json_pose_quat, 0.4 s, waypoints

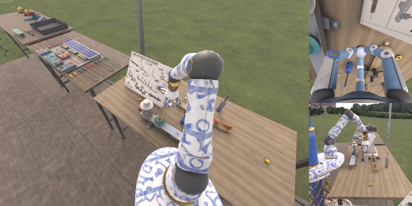R 518 -110 86, 1 0 -100, 33 -94 0, 21, tips 0 -17 145, 16 9 145, -17 9 145. Base. Head -14 50. Camera 14 132 755, 62 -16 -77, -25 -97 0
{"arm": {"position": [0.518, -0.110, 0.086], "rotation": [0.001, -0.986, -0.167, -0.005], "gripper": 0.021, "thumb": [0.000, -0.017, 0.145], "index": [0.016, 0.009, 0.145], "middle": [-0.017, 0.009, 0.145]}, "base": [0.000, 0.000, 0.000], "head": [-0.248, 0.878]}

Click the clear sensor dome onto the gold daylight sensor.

{"arm": {"position": [0.488, -0.078, 0.136], "rotation": [0.003, -0.912, -0.411, 0.000], "gripper": 0.005, "thumb": [0.000, -0.009, 0.141], "index": [0.005, 0.003, 0.139], "middle": [-0.007, 0.004, 0.140]}, "head": [-0.245, 0.879]}
